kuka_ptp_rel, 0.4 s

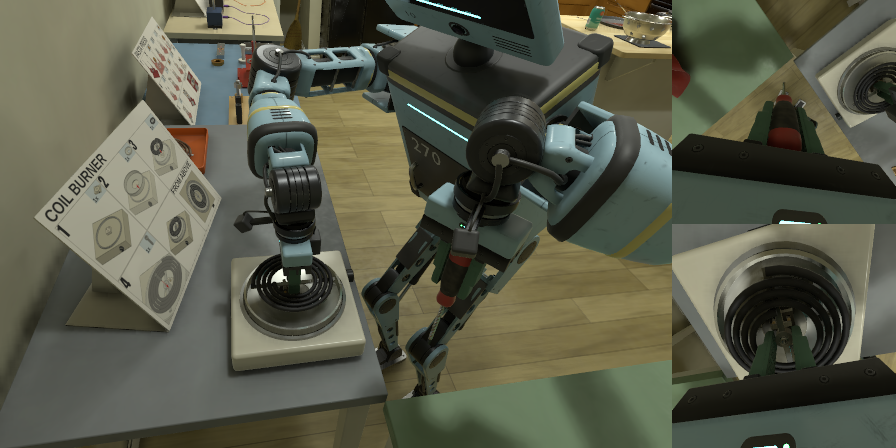R joints 123 3 -104 79 99 -77 97, 504 48 98, 0 1 -100, -37 -93 -1, 21. L joints 148 63 -97 119 112 -101 74, 403 295 285, 0 0 -100, 28 -96 0, 29. Torso joints 405. Base. Camera 762 506 681, -46 -61 -64, -84 54 8

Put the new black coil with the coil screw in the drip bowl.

R: PTP_REL {A1 -1.35, A2 -0.26, A3 -0.55, A4 -0.39, A5 -1.10, A6 0.85, A7 -0.44}
R: GRIP(0.4)
L: GRIP(0.3)
